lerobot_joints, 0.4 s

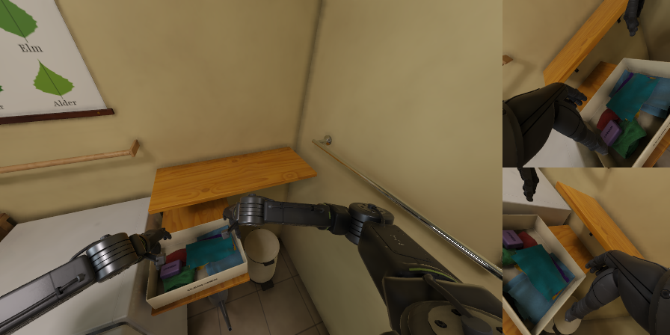R joints 54 42 -71 118 32 -74 58, 500 -91 236, 3 1 -100, 97 25 3, 77, tips 13 -6 105, 18 84 106, 4 84 106, -10 85 102, -23 83 88. L joints 60 52 -78 122 35 -68 61, 487 133 236, 3 -1 -100, -97 25 -3, 78, tips 13 6 105, 18 -85 105, 3 -84 105, -11 -85 102, -23 -84 88. Torso joints 804. Base. Head -20 35. Camera 137 -30 751, 76 -28 -58, -34 -94 0
{"right_j1.pos": 54.4, "right_j2.pos": 41.8, "right_j3.pos": -70.7, "right_j4.pos": 117.8, "right_j5.pos": 31.9, "right_j6.pos": -74.4, "right_j7.pos": 57.9, "right_grip.pos": 96, "right_thumb_x.pos": 12.6, "right_thumb_y.pos": -5.6, "right_thumb_z.pos": 104.6, "right_index_x.pos": 18.0, "right_index_y.pos": 84.5, "right_index_z.pos": 105.5, "right_middle_x.pos": 3.6, "right_middle_y.pos": 83.8, "right_middle_z.pos": 105.6, "right_ring_x.pos": -10.4, "right_ring_y.pos": 84.5, "right_ring_z.pos": 102.1, "right_little_x.pos": -23.3, "right_little_y.pos": 83.4, "right_little_z.pos": 88.2, "left_j1.pos": 60.1, "left_j2.pos": 51.7, "left_j3.pos": -78.0, "left_j4.pos": 122.1, "left_j5.pos": 35.3, "left_j6.pos": -67.6, "left_j7.pos": 60.7, "left_grip.pos": 97, "left_thumb_x.pos": 12.8, "left_thumb_y.pos": 6.0, "left_thumb_z.pos": 104.6, "left_index_x.pos": 17.8, "left_index_y.pos": -85.0, "left_index_z.pos": 105.4, "left_middle_x.pos": 3.2, "left_middle_y.pos": -84.3, "left_middle_z.pos": 105.4, "left_ring_x.pos": -10.5, "left_ring_y.pos": -84.9, "left_ring_z.pos": 102.2, "left_little_x.pos": -23.2, "left_little_y.pos": -83.6, "left_little_z.pos": 88.1, "t1.pos": 804.5, "forward.pos": 0.0, "left.pos": 0.0, "turn_left.pos": 0.0, "pan.pos": -20.1, "tilt.pos": 35.5}

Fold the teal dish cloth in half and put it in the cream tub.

{"right_j1.pos": 64.0, "right_j2.pos": 44.7, "right_j3.pos": -76.0, "right_j4.pos": 120.9, "right_j5.pos": 39.6, "right_j6.pos": -75.7, "right_j7.pos": 60.8, "right_grip.pos": 100, "right_thumb_x.pos": 12.6, "right_thumb_y.pos": -9.7, "right_thumb_z.pos": 103.4, "right_index_x.pos": 18.0, "right_index_y.pos": 89.1, "right_index_z.pos": 104.3, "right_middle_x.pos": 3.6, "right_middle_y.pos": 89.5, "right_middle_z.pos": 105.6, "right_ring_x.pos": -10.5, "right_ring_y.pos": 89.9, "right_ring_z.pos": 102.1, "right_little_x.pos": -23.9, "right_little_y.pos": 87.9, "right_little_z.pos": 85.4, "left_j1.pos": 62.8, "left_j2.pos": 63.5, "left_j3.pos": -75.5, "left_j4.pos": 127.4, "left_j5.pos": 45.0, "left_j6.pos": -65.2, "left_j7.pos": 54.6, "left_grip.pos": 100, "left_thumb_x.pos": 12.8, "left_thumb_y.pos": 9.9, "left_thumb_z.pos": 103.4, "left_index_x.pos": 17.9, "left_index_y.pos": -89.4, "left_index_z.pos": 103.9, "left_middle_x.pos": 3.1, "left_middle_y.pos": -89.8, "left_middle_z.pos": 105.5, "left_ring_x.pos": -10.5, "left_ring_y.pos": -89.0, "left_ring_z.pos": 102.3, "left_little_x.pos": -23.6, "left_little_y.pos": -86.9, "left_little_z.pos": 86.3, "t1.pos": 804.1, "forward.pos": -0.1, "left.pos": -0.1, "turn_left.pos": 0.0, "pan.pos": -20.1, "tilt.pos": 35.5}
